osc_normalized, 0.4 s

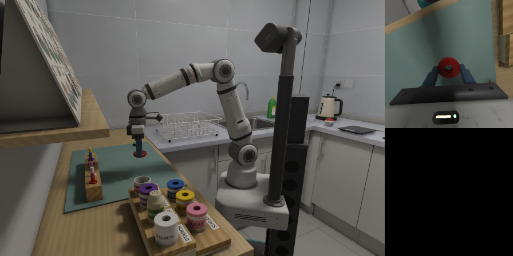R 487 237 111, 0 0 -100, -39 92 0, 53. Base. Camera 84 1053 435, 20 -95 -24, -98 -21 0

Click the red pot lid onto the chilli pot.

[-0.278, 0.540, 0.120, 0.000, 0.000, 0.000, 0.21, 0.000, 0.000, 0.000]
